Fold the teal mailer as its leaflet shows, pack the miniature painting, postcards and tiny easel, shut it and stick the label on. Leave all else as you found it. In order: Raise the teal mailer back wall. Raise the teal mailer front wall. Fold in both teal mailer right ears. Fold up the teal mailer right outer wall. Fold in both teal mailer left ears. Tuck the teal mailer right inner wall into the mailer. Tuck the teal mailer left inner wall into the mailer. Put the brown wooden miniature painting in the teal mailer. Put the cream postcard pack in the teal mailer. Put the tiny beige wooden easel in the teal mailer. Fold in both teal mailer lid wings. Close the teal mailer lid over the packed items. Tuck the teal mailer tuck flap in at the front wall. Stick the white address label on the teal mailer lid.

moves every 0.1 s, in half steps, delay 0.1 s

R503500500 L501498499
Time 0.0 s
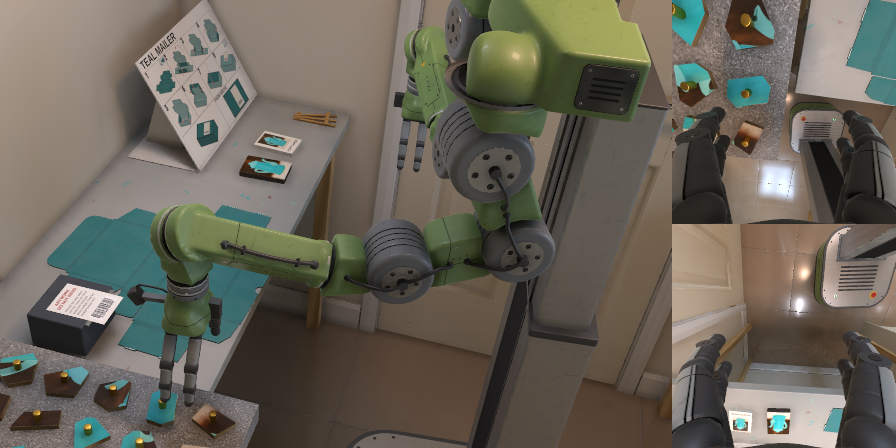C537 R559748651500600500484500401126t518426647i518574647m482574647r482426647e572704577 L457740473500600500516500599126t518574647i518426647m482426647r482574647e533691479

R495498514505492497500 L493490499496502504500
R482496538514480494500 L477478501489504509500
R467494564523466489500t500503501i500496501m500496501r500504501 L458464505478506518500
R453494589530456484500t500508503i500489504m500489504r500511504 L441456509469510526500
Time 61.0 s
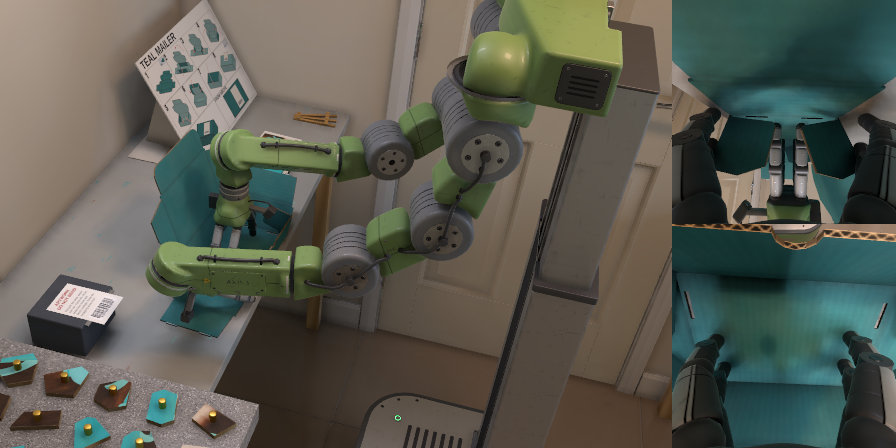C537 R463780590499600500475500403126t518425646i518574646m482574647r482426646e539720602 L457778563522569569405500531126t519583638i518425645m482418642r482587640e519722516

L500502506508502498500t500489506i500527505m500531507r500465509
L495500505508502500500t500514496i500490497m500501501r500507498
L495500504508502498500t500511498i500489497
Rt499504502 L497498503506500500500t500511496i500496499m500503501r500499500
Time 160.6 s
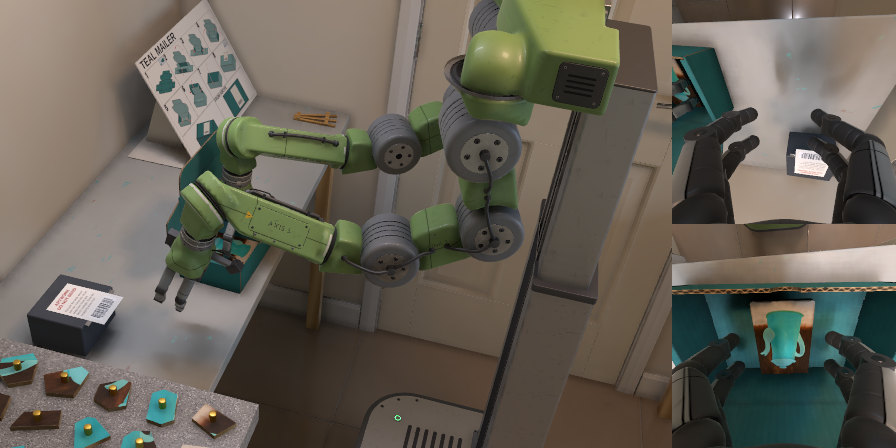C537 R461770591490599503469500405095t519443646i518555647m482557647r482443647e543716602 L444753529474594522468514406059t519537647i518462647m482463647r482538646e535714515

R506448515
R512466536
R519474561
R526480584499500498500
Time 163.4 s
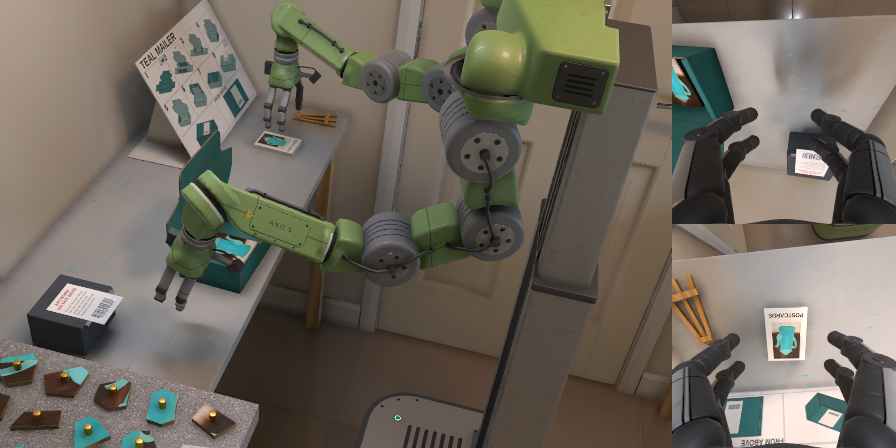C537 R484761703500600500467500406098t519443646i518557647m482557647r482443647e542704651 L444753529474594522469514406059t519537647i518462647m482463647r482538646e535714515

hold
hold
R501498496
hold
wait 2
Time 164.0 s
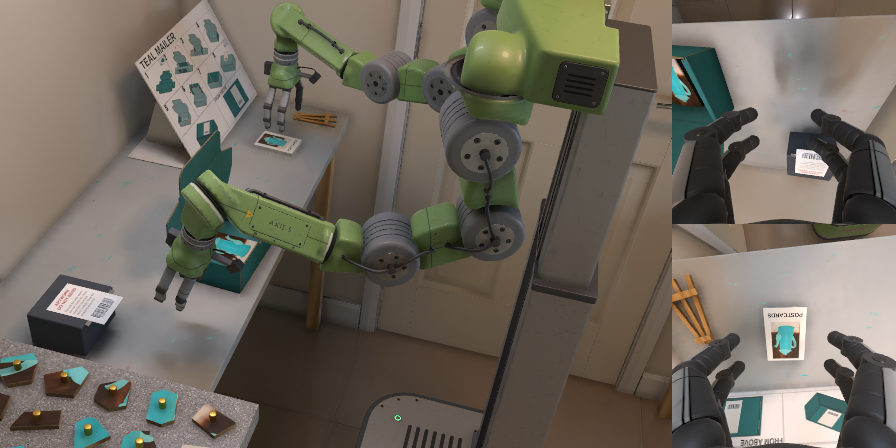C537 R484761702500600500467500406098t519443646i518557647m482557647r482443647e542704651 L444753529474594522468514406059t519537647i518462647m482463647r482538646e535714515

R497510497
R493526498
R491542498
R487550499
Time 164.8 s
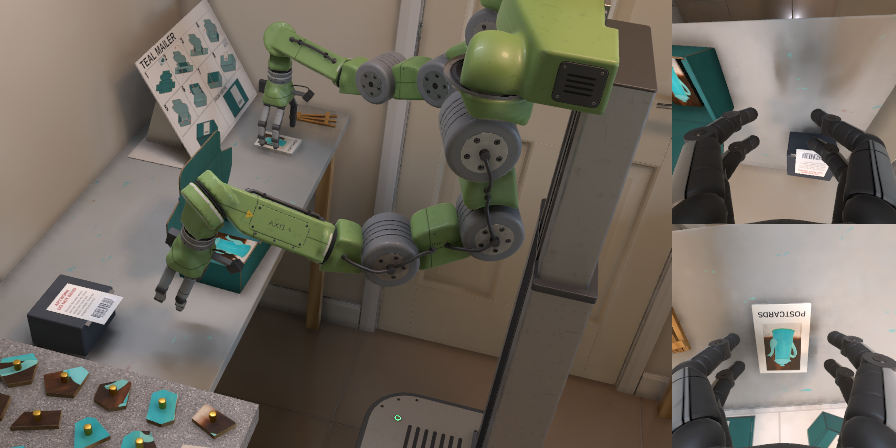C537 R481774702500600500467500406098t519443646i518557647m482557647r482443647e540705652 L444753530474594522469514406059t519537647i518462647m482463647r482538646e535714515

R502524499t500501500i500498500m500498500r500501500
R502518499t500505501i500492501m500492501r500508501
R501508498t500499500i500498500m500499500r500501500
Rt500504500i500492500m500492500r500507500
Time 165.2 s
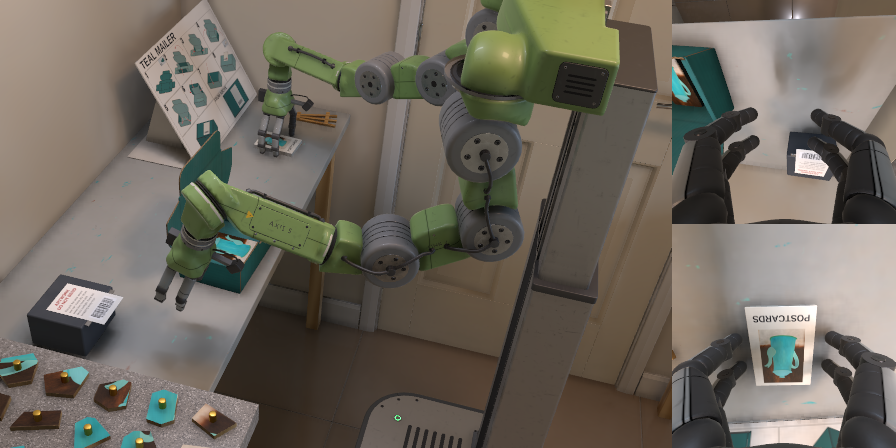C537 R481780702500600500467500405090t519447647i518553647m482553647r482446647e539705652 L444753529474594522469514406059t519537647i518462647m482463647r482538646e535715515

Rt500499499i500503499m500503499r500498499
Rt500501500i500500499m500499500r500501500
Rt500501500i500498500m500498500r500502500
Rt500505500i500489500m500490500r500509500
Rt500510500i500483499m500484499r500515499
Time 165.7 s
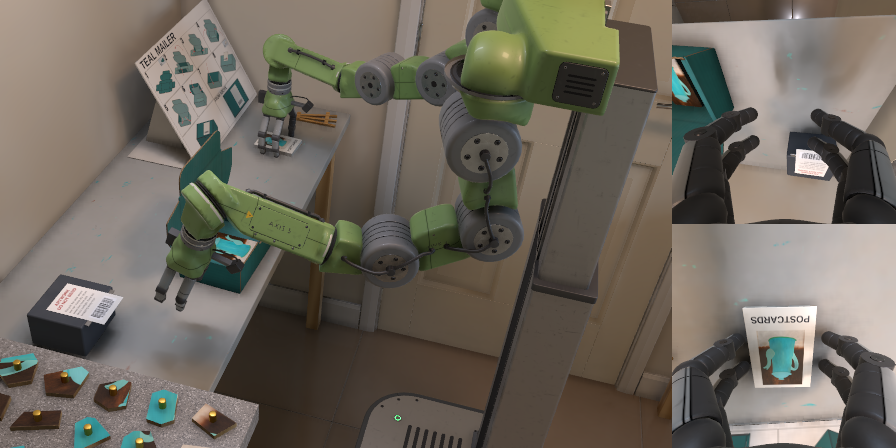C537 R481780702500600500467500406085t519448647i518550646m482550647r482449647e539706652 L444753529474594522469514406059t519537647i518462647m482463647r482538646e535715515

Rt500513499i500480498m500480498r500519498
Rt500512499i500484498m500483498r500517498
hold
hold
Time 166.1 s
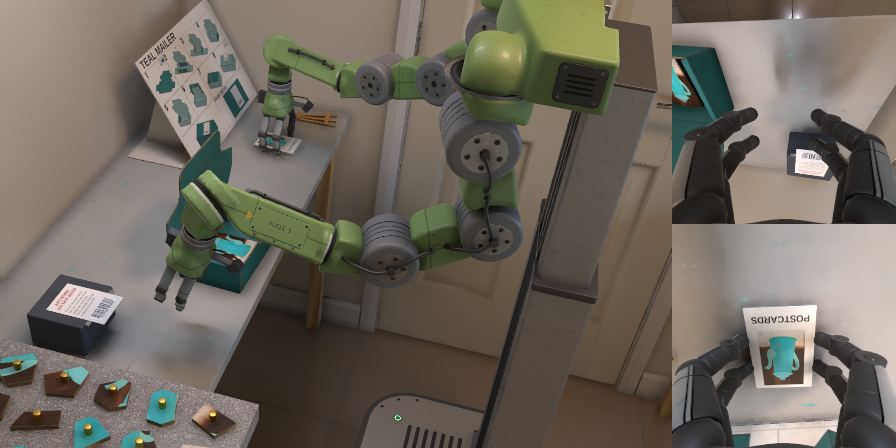C537 R481780702500600500467500406069t519455646i518540646m482540646r482456646e539706652 L444753529474594522469514406059t519537647i518462647m482463647r482538646e535715515

Rr500516499
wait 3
R504480499
R506462498
R509442495
R511432495
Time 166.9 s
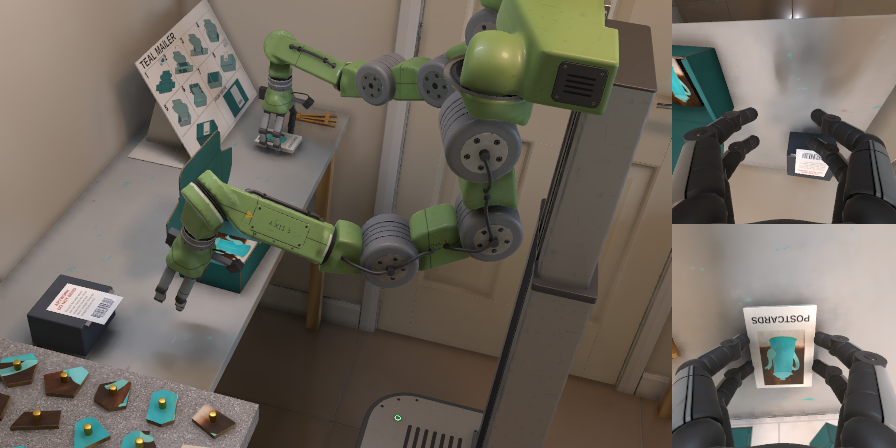C537 R481777702500600500467500406068t519455646i518540646m482540646r482456646e540706652 L444753529474594522469514406059t519537647i518462647m482463647r482538646e535715515

R512442492
R511458487
R505472465
R498480442
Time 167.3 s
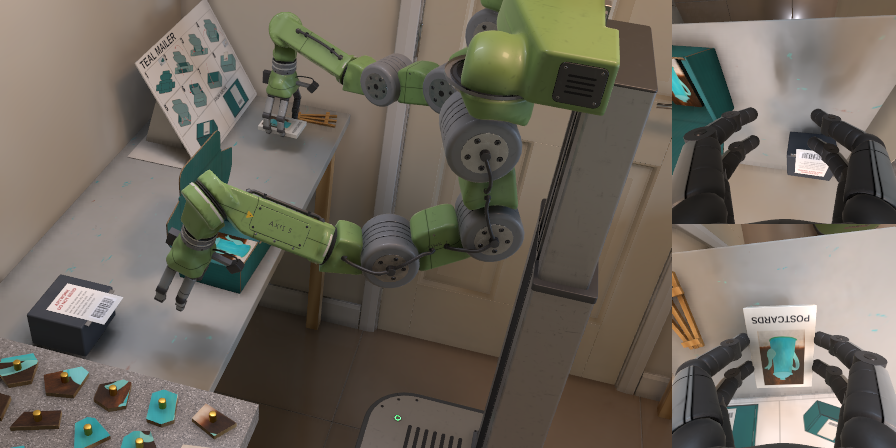C537 R484765701499600500467500406068t519455646i518540646m482540646r482456646e543705650 L444753529474594522469514406059t519537647i518462647m482463647r482538646e535715515

R494488421
R491490407
R491490401
R491490401
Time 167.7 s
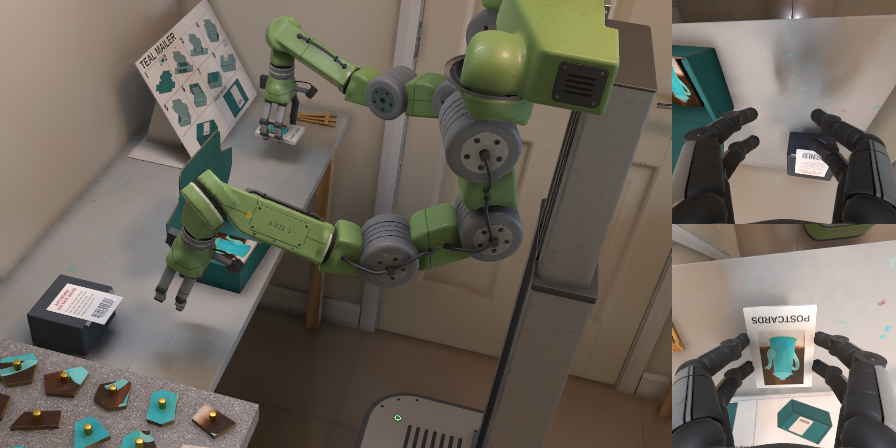C537 R482762685499600501467501406068t519455646i518540646m482540646r482456646e545709640 L444753529474594522469514406059t519537647i518462647m482463647r482538646e535715515

R492492405
R495494406
R496494405
R495494406
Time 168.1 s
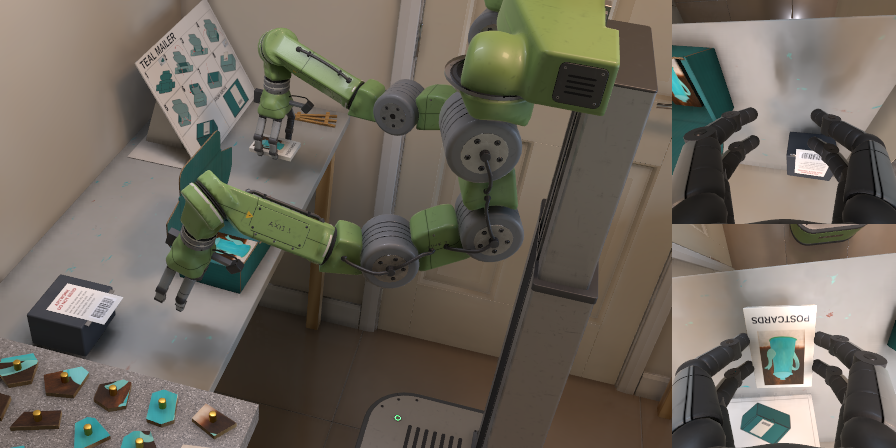C537 R480761664499600501467501406068t519455646i518540646m482540646r482456646e549711630 L444753529474594522469514406059t519537647i518462647m482463647r482538646e535715515

R492494405
R493494407
R491496409498498499500
R489496410
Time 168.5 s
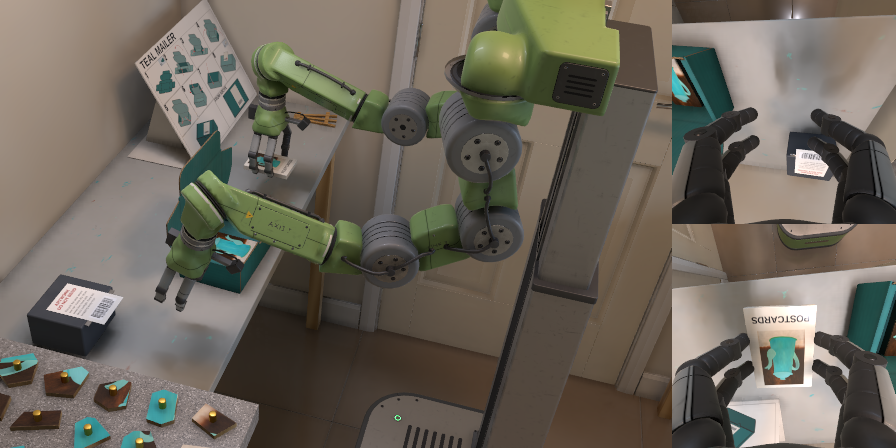C537 R478759641500600501467501405068t519455646i518540646m482540646r482456646e552711619 L444753529474594522469514406059t519537647i518462647m482463647r482538646e535715515

R487496408
R485496411
R482498414
R476498415
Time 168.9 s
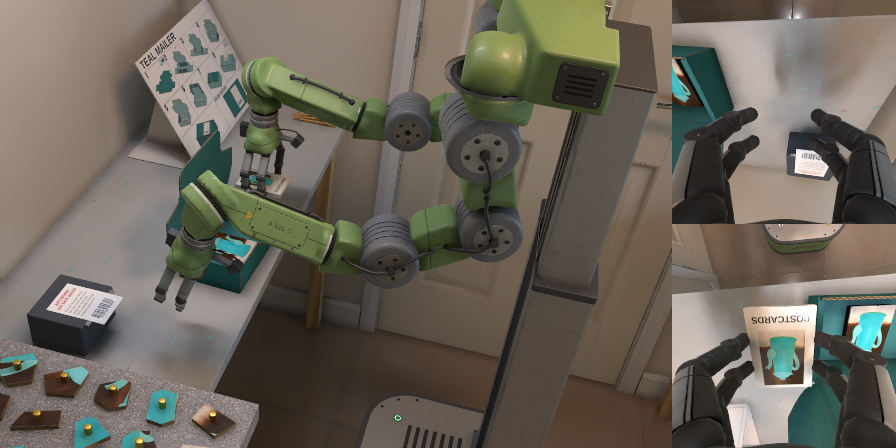C537 R475759624500600500468500405068t519455646i518540646m482540646r482456646e551710614 L444753529474594522469514406059t519537647i518462647m482463647r482538646e535715515

R471498412
R466498408
R465500412
R465500418
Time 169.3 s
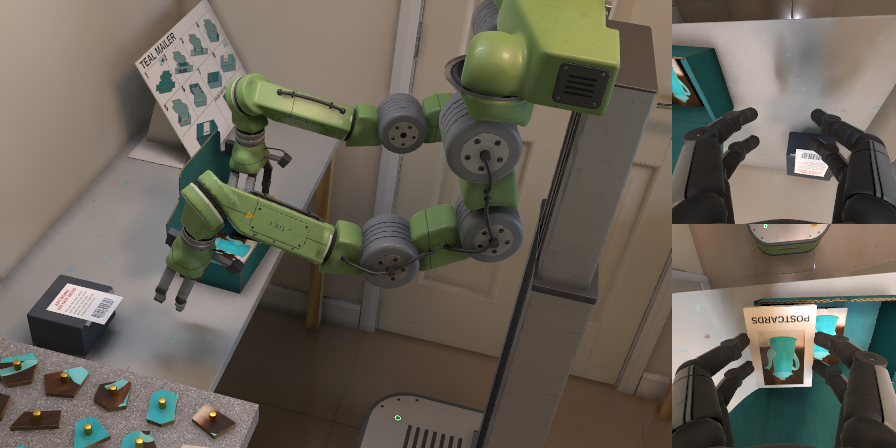C537 R469759604501600500468501405068t519455646i518540646m482540646r482456646e545707608 L444753529474594522469514406059t519537647i518462647m482463647r482538646e535715515

R472498437
R482498459
R495498481
R501498496
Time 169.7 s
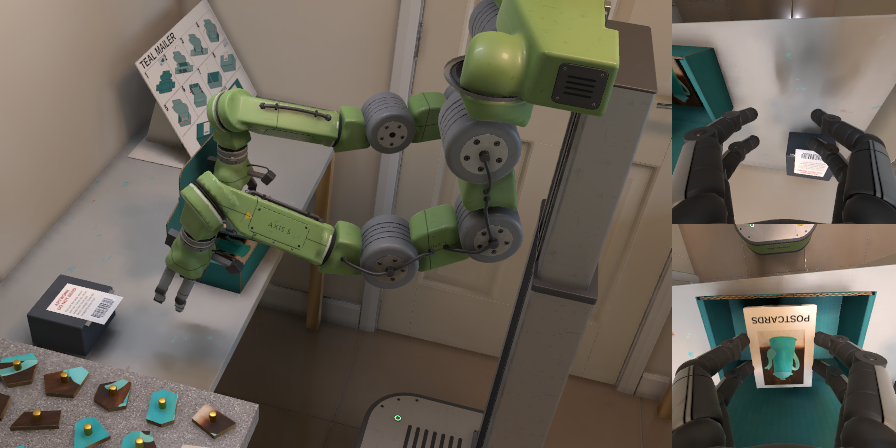C537 R462759590501600500468500405068t519455646i518540646m482540646r482456646e538704602 L444753529474594522469514406059t519537647i518462647m482463647r482538646e535715515

hold
hold
hold
hold
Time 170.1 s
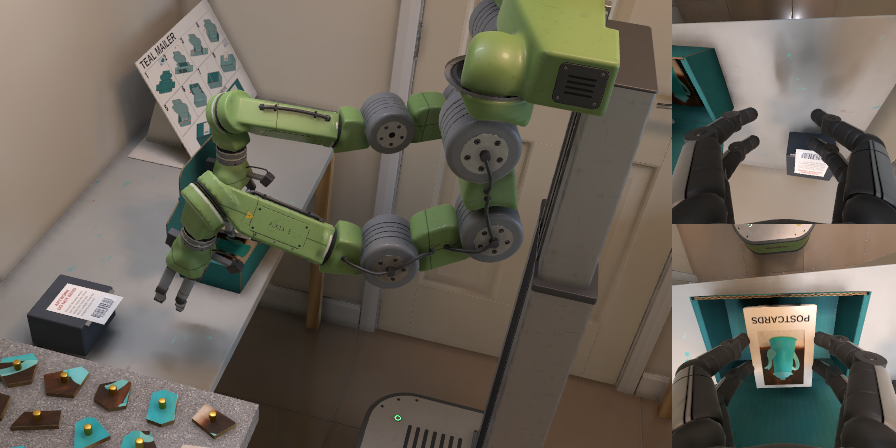C537 R462759589500600500468500405068t519455646i518540646m482540646r482456646e538704601 L444753529474594522469514406059t519537647i518462647m482463647r482538646e535715515

R503498503
hold
R503498503
hold
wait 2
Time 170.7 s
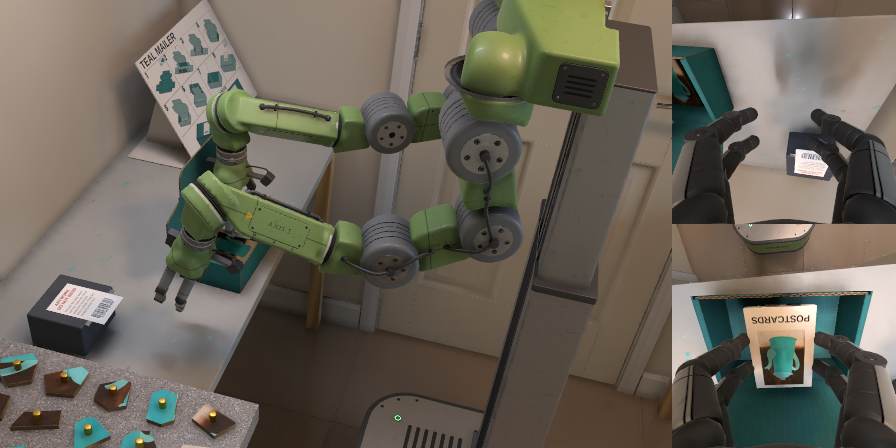C537 R462759590500600500468500405068t519455646i518540646m482540646r482456646e538704602 L444753529474594522469514406059t519537647i518462647m482463647r482538646e535715515

R502508501500498500500
R501518502
R501528502500498500500
R499536502501496502500
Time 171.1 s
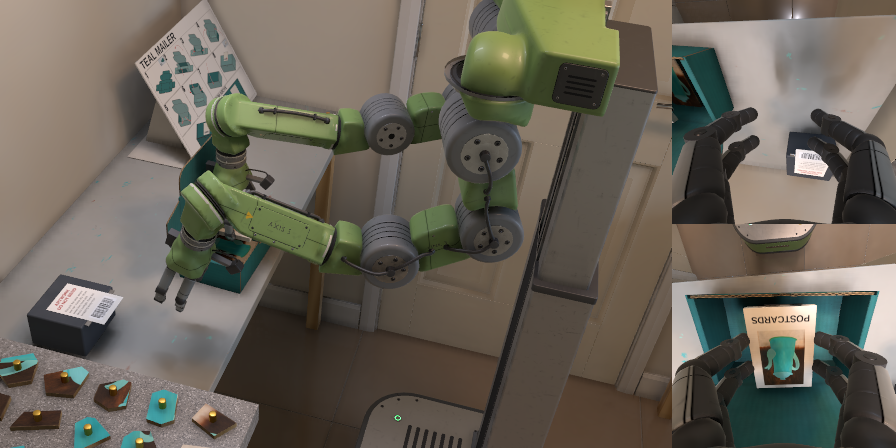C537 R462762590500600500469500405068t519455646i518540646m482540646r482456646e538704602 L444753529474594522469514406059t519537647i518462647m482463647r482538646e535715515

R499536502
R496530501
R497526503
R497526503
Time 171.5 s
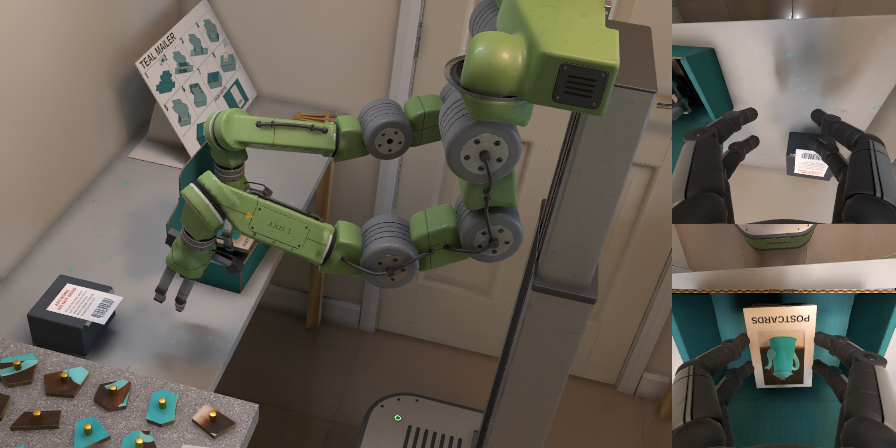C537 R461770590500600500470500404068t519455646i518540646m482540646r482456646e538707602 L444753529474594522469514406059t519537647i518462647m482463647r482538646e535715515

R495524504
R495518504
R497512503
R499508502
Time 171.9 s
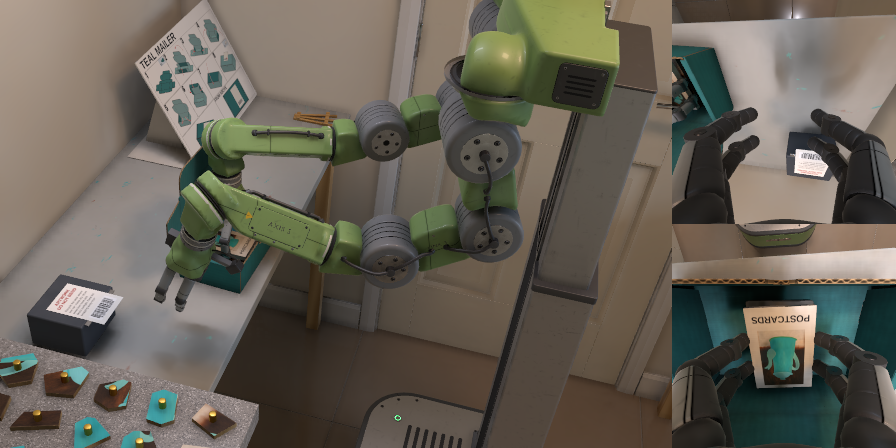C537 R459775591500600500470500404068t519455646i518540646m482540646r482456646e536708602 L444753529474594522469514406059t519537647i518462647m482463647r482538646e535715515

hold
Rt500507500i500489499m500489499r500512499
Rt500502500i500496500m500496500r500504500
Rt500499500i500501500m500501500r500499500
Rt500499500i500501500m500501500r500499500
Rt500498500i500502500m500502500r500498500
hold
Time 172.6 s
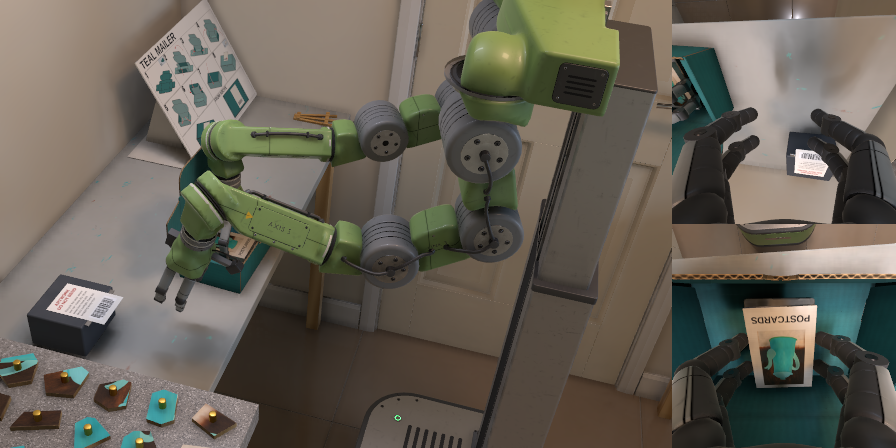C537 R459776591500600500470500404073t519453646i518542646m482543646r482454646e536709602 L444753529474594522469514406059t519537647i518462647m482463647r482538646e535715515

Rt500497500i500503500m500503500r500498500
Rt500495500i500509500m500508500r500494500
Rt500497500i500508500r500495500
Rr500497500
hold
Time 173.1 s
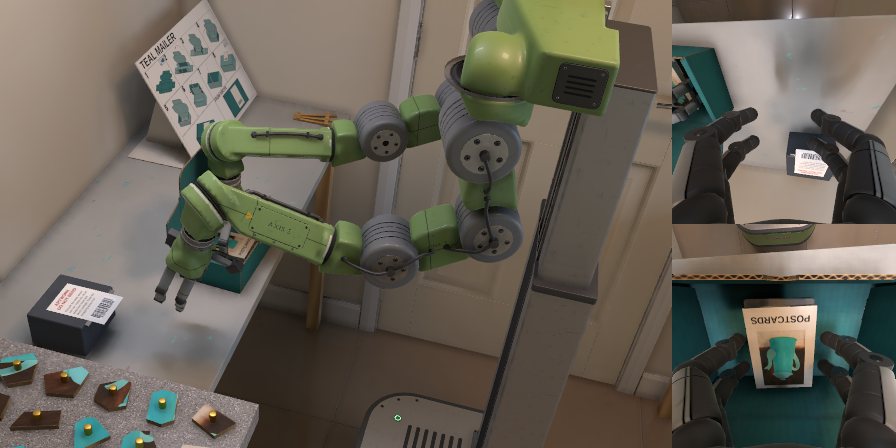C537 R459776591500600500470500404085t519449646i518550646m482550647r482449647e536709602 L444753529474594522469514406059t519537647i518462647m482463647r482538646e535715515

hold
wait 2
R502480499
R500460500
R500442500
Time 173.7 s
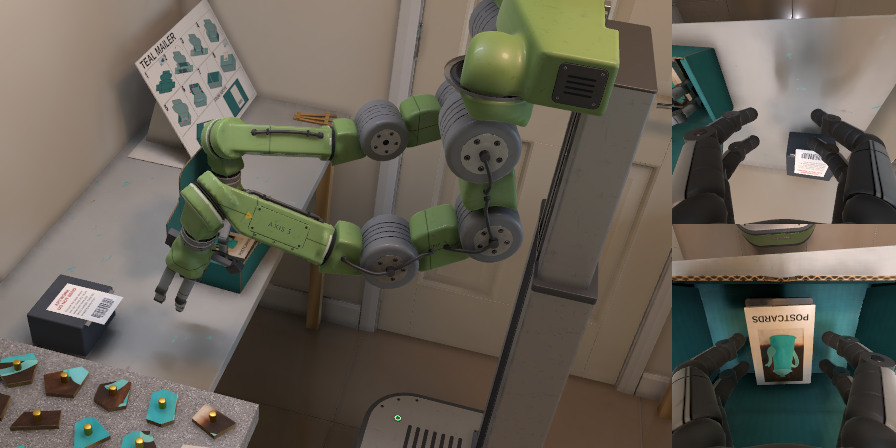C537 R459773591499600500471500404085t519449646i518550646m482551647r482449647e536708602 L444753529474594522469514406059t519537647i518462647m482463647r482538646e535715515

R503436503
R505448509
R510466520t500501500i500499500m500499500r500501500
R517476545501498502500
